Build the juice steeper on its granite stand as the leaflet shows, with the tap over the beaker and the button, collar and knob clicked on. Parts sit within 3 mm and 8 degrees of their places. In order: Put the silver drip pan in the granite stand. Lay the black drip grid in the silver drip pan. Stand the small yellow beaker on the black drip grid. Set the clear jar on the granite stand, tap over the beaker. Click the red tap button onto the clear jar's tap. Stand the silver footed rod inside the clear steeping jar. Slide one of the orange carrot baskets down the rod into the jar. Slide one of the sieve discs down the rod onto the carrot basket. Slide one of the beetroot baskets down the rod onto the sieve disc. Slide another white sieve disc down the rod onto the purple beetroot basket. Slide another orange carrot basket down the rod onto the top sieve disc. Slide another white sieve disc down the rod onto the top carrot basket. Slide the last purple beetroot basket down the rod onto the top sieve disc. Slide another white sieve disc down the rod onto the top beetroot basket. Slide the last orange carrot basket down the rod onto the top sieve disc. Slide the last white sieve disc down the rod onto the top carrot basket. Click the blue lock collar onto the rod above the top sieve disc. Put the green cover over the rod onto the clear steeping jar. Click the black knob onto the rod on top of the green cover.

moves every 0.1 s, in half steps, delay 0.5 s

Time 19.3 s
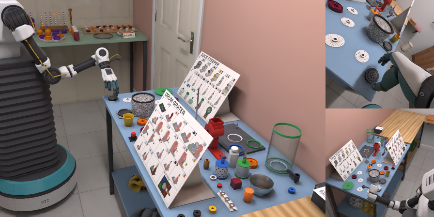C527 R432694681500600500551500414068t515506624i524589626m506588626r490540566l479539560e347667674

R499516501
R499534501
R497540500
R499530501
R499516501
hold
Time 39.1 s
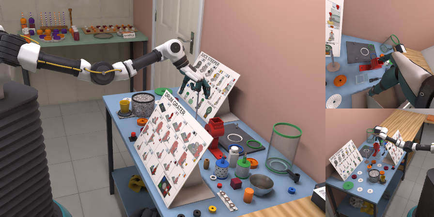C527 R539644571500600500597500475096t515488623i523603625m506606626r490541566l479539560e439617555

B474458524
B474458524
B474458523
B474458523
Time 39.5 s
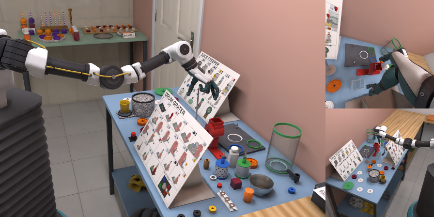C527 R548644568500600500598500481096t515488623i523603625m506606626r490541566l479539560e449617545

B475459523
B475460523
B475460523
B475460523
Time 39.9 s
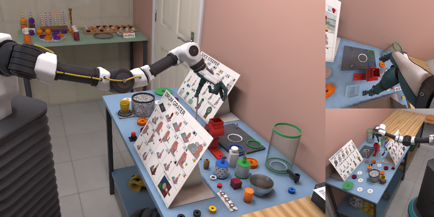C527 R556644565500600500599500488096t515488623i523603625m506606626r490541566l479539560e460617536

B476461522
B476462521
B476462521
B477462521
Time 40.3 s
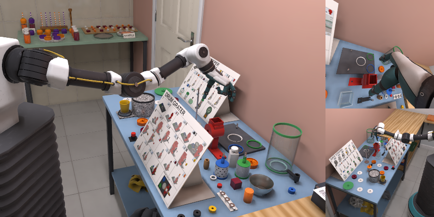C527 R565644563500600500600500495096t515488623i523603625m506606626r490541566l479539560e470617527

B478464521
B478465520
B478466520
B479466519
